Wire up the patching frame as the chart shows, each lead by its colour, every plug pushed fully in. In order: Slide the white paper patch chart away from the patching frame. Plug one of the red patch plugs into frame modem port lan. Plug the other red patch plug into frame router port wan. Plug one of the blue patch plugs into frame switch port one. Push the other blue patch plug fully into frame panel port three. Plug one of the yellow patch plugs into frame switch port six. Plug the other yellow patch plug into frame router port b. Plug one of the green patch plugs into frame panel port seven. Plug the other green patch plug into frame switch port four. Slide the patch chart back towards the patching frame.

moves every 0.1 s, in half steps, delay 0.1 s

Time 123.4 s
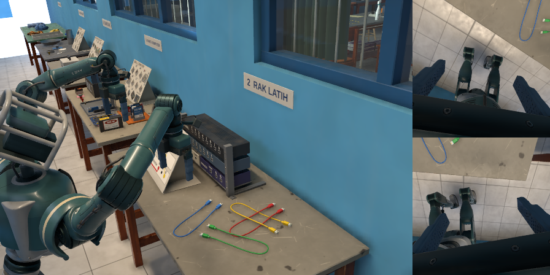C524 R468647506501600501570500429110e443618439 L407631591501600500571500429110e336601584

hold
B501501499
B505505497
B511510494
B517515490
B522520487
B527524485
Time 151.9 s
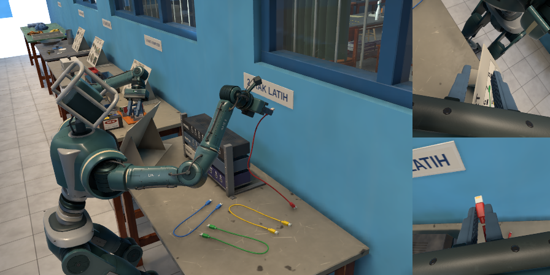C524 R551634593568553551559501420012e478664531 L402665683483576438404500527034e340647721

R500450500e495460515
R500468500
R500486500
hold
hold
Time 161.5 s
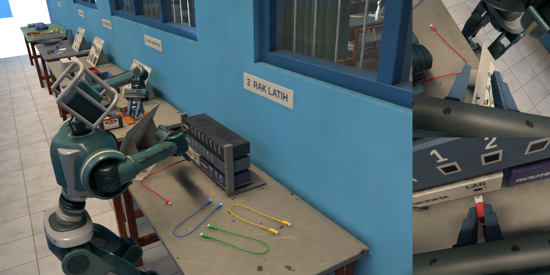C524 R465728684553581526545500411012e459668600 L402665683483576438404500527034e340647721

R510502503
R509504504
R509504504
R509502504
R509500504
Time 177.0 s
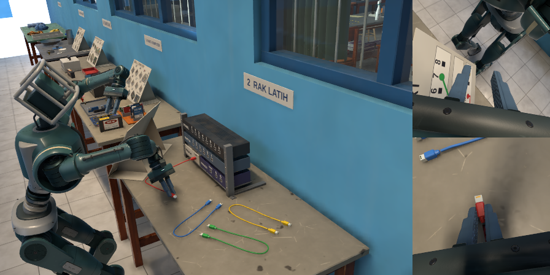C524 R449734616542582461433500426012e428655571 L371665696474576441408500540034e316647743

R561484561501438498500
R559486560501438498500
R560484563503438499500
R560484563503438499500
R560486563500438500500e501500490
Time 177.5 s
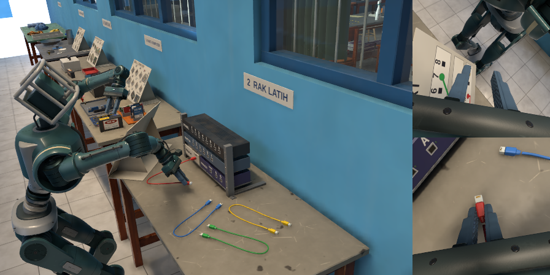C524 R465730632558581490483500401012e428652571 L371665696474576441408500540034e316647743

R559488558500438500500e501502490
R557490553503438499500e503508484
R551496543503442499500e505516485
R538498531503456499500e504514489
R524500518502472501500
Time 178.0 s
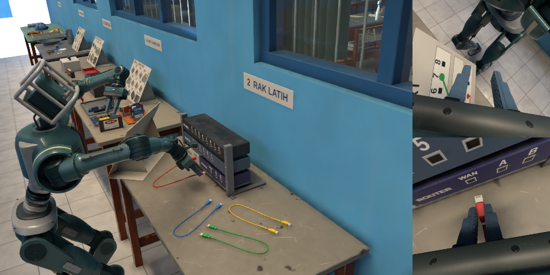C524 R480727645555581521537499407012e428654568 L371665696474576441408500540034e316647743

R514500509502486501500
R509500505
hold
hold
hold
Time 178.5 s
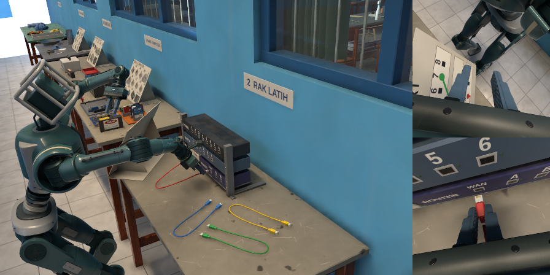C524 R483727647553581527545500411012e429656567 L371665696474576441408500540034e316647743

R501500498
R503502499498500499500
R505502497
R506502500498498499500
R508502500
R507504504
R509504505
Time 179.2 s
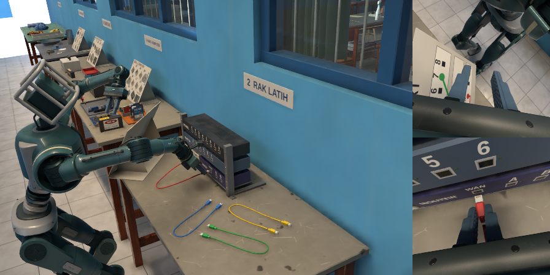C524 R484728647553581526546499411012e429657568 L371665696474576441408500540034e316647743

R509502505
R511500506
R511498506
R511498506
R513498506
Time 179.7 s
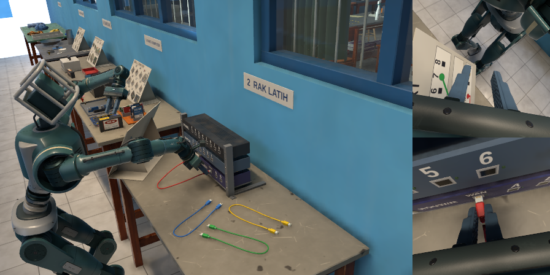C524 R487728648552581526546499411012e429658570 L371665696474576441408500540034e316647743

R515498507
R517498507
R518498508
R522498509
R520498508
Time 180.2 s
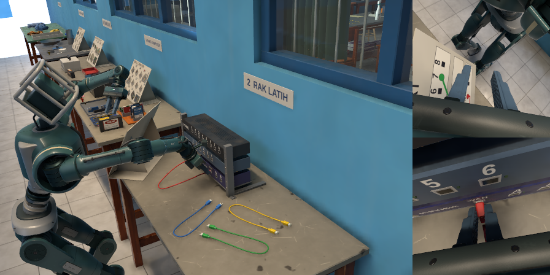C524 R488728649552582526546499411012e429659571 L371665696474576441408500540034e316647743

R524498512
R527498513
R502504501500500500500
hold
hold
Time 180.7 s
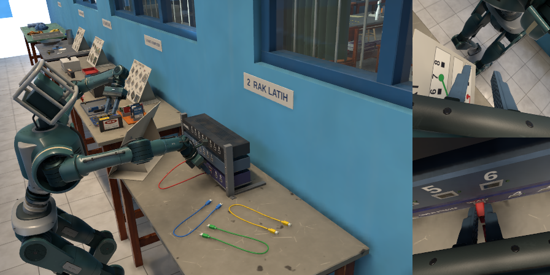C524 R489728649551583525545499411012e429660572 L371665696474576441408500540034e316648743

R503504503
hold
hold
R502502501
hold
hold
hold
R500500500
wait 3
R500500500500500500511
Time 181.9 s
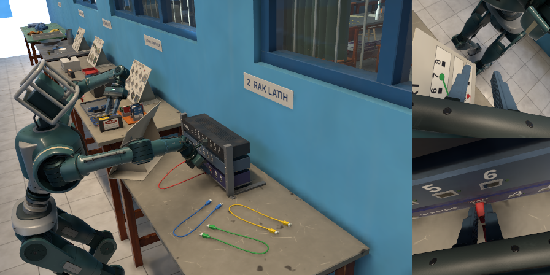C524 R489728649551582525545499411012e429660572 L371665696474576441408500540034e316647743

hold
hold
hold
hold
R496496499
R489490494
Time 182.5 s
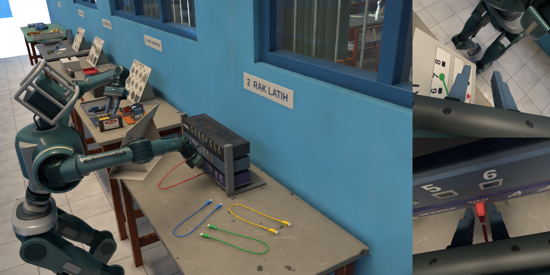C524 R488728649551582525545499411023e429660572 L371665696474576441408500540034e316647743

R482482490500498500500
R476476484500492500503
R475476461500486500500
R476474430502480501500
R486486403502476501500e488486385
